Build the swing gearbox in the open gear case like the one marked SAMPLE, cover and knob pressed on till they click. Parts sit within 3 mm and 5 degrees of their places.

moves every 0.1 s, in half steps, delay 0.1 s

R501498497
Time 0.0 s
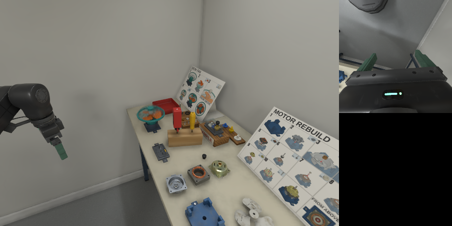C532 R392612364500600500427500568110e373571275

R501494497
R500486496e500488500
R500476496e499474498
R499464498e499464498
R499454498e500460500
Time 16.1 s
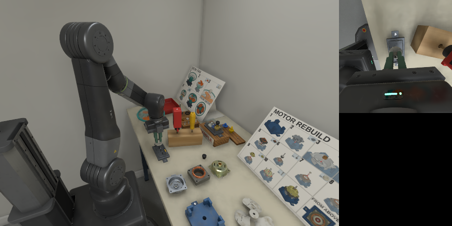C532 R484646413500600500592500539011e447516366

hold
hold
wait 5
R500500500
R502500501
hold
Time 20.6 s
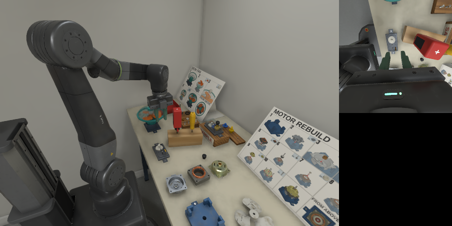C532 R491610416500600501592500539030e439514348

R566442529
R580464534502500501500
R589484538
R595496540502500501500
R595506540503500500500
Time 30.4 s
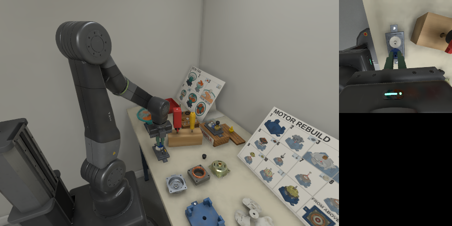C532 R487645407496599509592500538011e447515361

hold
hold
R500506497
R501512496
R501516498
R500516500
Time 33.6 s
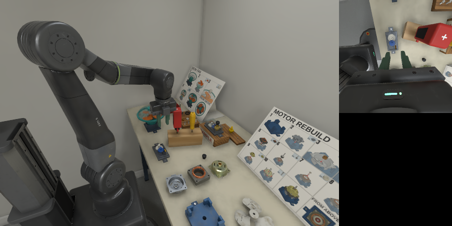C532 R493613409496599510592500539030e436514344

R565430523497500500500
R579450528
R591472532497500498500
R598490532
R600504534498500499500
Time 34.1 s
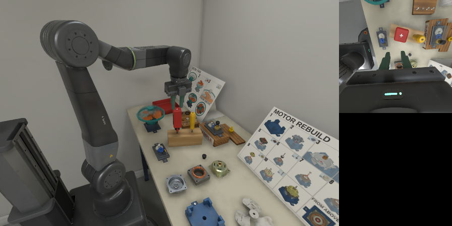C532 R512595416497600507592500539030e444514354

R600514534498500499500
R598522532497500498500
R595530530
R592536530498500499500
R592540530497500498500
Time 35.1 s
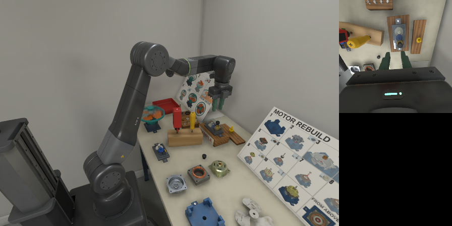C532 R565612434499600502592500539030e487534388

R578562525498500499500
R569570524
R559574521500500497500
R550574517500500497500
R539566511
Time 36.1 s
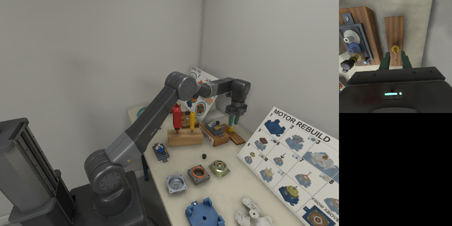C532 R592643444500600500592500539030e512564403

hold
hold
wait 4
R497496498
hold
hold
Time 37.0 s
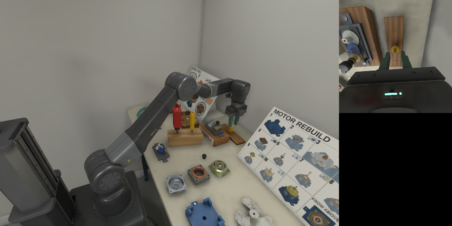C532 R592644444500600500592500539030e512564403

hold
R500506497
R500514497
R497522498
R497526498
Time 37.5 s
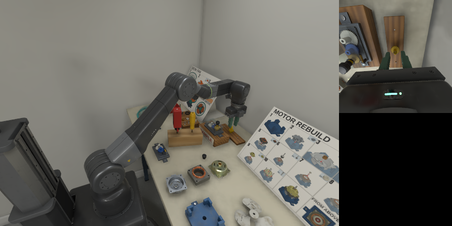C532 R592646444500600500592500539030e512564403

R498522499
R498516499
hold
hold
hold
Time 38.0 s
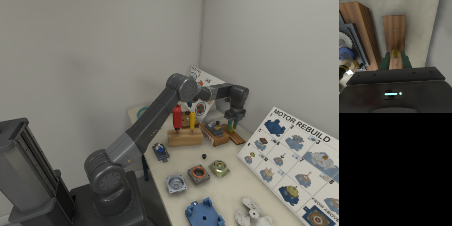C532 R592651444500600500592500539030e513566404

R500498497498500499470
R500500497
hold
hold
hold
hold
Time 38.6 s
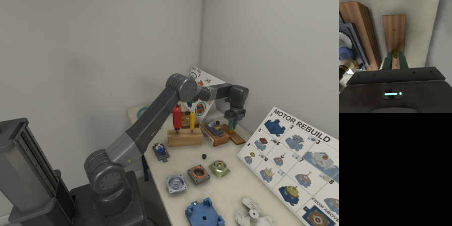C532 R592651444500600500592500539011e512566404

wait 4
R498492499
R498486499
R497474498
R495464496
R489448494
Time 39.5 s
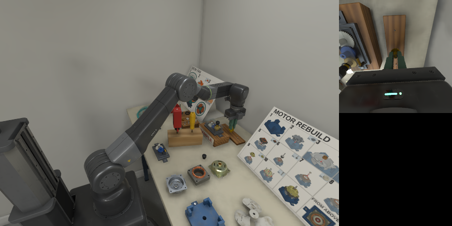C532 R592648444500600500592500539011e512565403

R485434494
R479418492
R474410488
R469406485
R461406482
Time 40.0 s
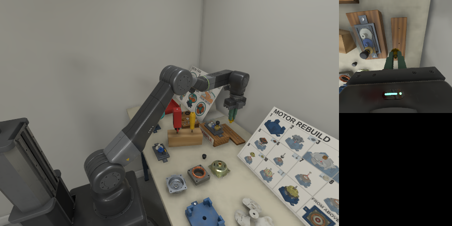C532 R587629442501600500592500539011e506555400

R449414478
R439422475
R429434472
R421442469
R416448466
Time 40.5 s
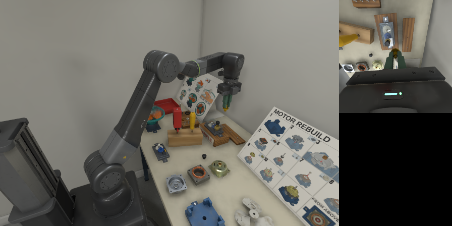C532 R575608437501600500592499539011e492538391

R414452464
R413454463
R413456463
R413458463
R410460464
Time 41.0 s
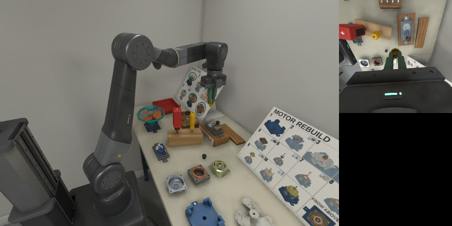C532 R549594426501600500592499539011e471523377

R408464462
R408472462
R406482463
R406490463
R408506462
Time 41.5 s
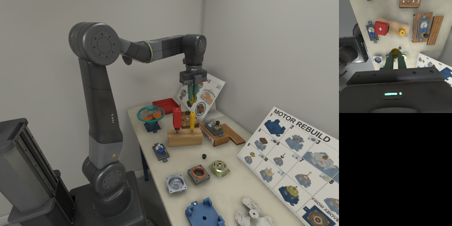C532 R527586417501600500592499539011e451516361

R413524463
R422546468
R435564474
R450578480
R462588484
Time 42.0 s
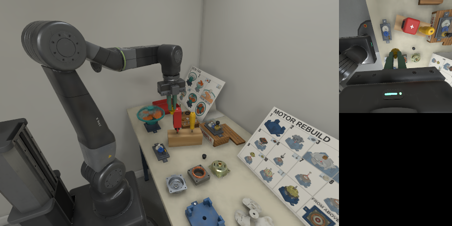C532 R502595407501600500592500539011e437514345

R469596487
R474598488
R477596491
R480596493
R483590493
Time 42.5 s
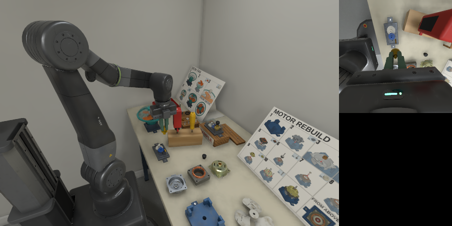C532 R493622403500600499592500539011e439514347

R485580494
R489564494
R494548495
R497530498
R498516499
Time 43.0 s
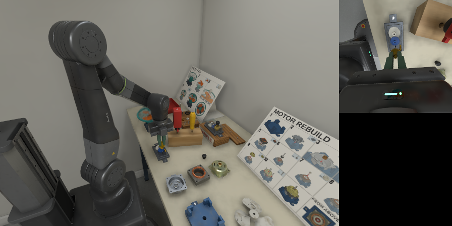C532 R489642402500600499592500539011e445515359

R500506500
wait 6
R501500498
hold
hold
R502506501
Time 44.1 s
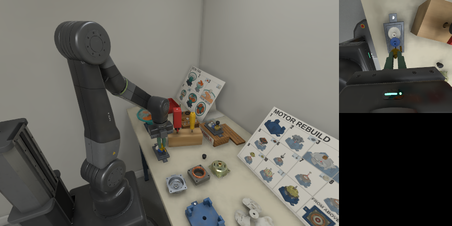C532 R489644402500600500592500539011e446515361

R503510500
R501514498
R500514497
R500518500
R500522500
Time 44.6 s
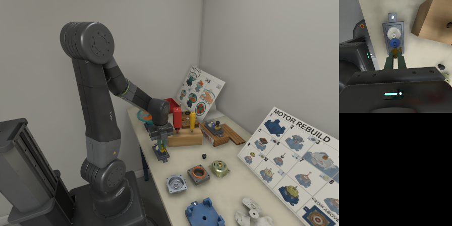C532 R490648402500600500592500539011e448516363

R500520500
R501516498
hold
R500502500
hold
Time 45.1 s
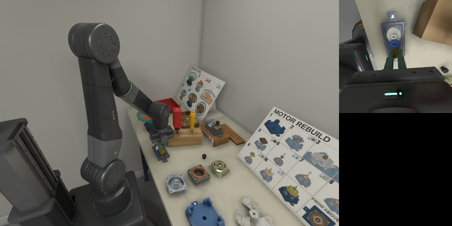C532 R490652402500600500592500539011e451517368

hold
R500502500502500501519
hold
hold
hold
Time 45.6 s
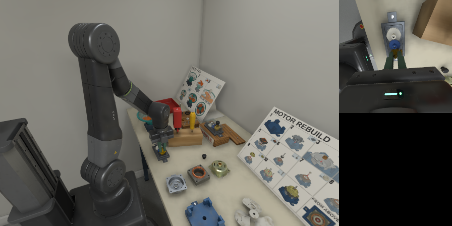C532 R490652402500600500592500539011e451517368

hold
hold
R500496497
R501490498
R498480499
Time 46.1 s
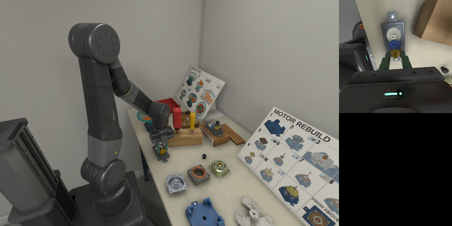C532 R490652402500600500592500539030e451517368

R494466501498500499500
R488452509
R477440518498500499500
R467432531496500499540
R462430544494498498540
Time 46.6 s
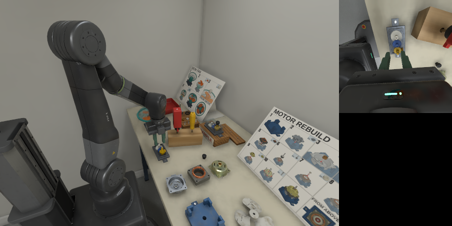C532 R487641404501600499592500539030e444515358

R460434558492498497540
R459440569490500497540
R460446578490500497540
R463454584491500498540
R465462588492500497537
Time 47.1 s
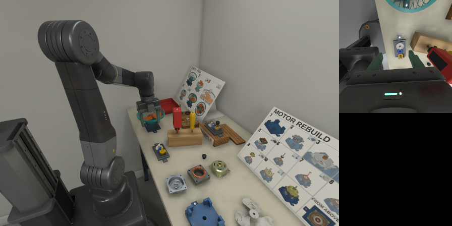C532 R475622423505599490592500539084e441514356

R466470590492500497500
R468476591492500497500
R470484595492500497500
R470492597491500498500
R473496597493500500500
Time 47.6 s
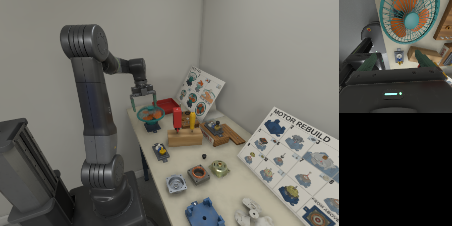C532 R465615449508598482592500539110e441518376

R473498597494500498500
R473498597495500496500
R473502597495500496500
R473508594492500497500
R475522588492500497500
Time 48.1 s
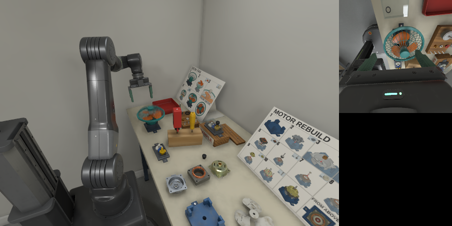C532 R457615477511596475592500539110e438529402

R479542579496500499500
R484562563498500499500
R488578543
R491586526
R496584512
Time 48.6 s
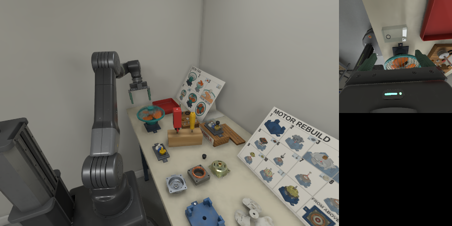C532 R452631495512595471592500539110e434545424

R499576504
R500562500
R501542498
R501522498
R500510497
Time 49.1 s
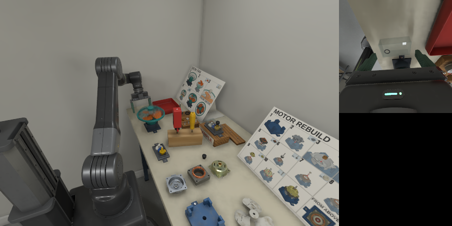C532 R452648497512595472592500539110e434552430

hold
hold
R501498498
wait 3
R502504494500498500500
R506512489
R504520491
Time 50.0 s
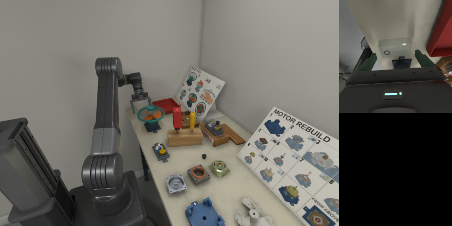C532 R452650496512595472592500540110e434553430

R502526494
R500524497
R500516497
R500508497
hold
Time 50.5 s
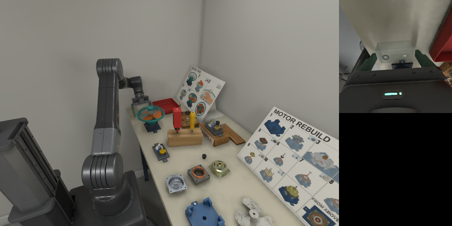C532 R452656495513595472592500540110e434554432

hold
R500498500500500500460
R500498500500500500460
R501500498500500500460
hold
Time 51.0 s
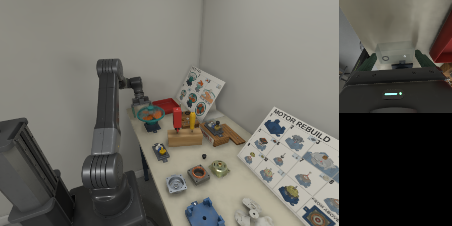C532 R452656495513595472592500540110e434555432

R500498497500500500460
R500498497500500500490
R500498497500500500490
R501498498500500500490
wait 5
R498494499
R497486500
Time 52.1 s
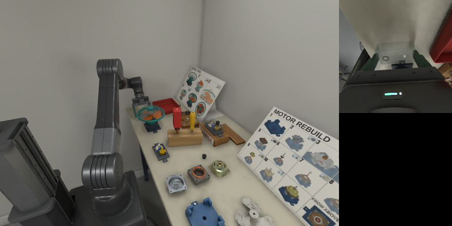C532 R452656495513595471592500540096e434555432

R499472502
R499458504
R499442504
R498432503
R497422500
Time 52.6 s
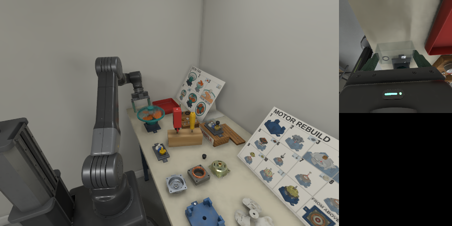C532 R452645497513595472592500540096e434552430

R498414499
R502406494
R504404488500498500500
R511414476500490500500
R516432462500482500500
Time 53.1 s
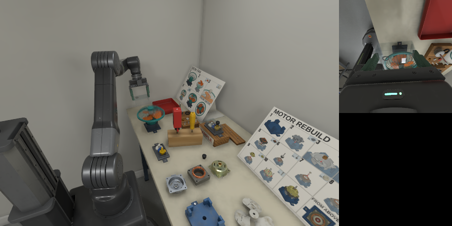C532 R452621495513595472591500542096e434545423

R523454442500470500500
R529474427500458500500
R534486416500452500500
R538494408498452499500
R537498406498450499500
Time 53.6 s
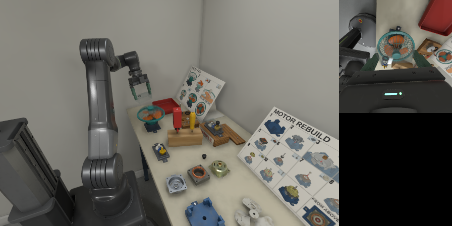C532 R460612477522595479570500571096e436530404

R537498406500450500500
R539498407500450500500
R539500407500450500500
R536506407500450500500
R535512409498452499500
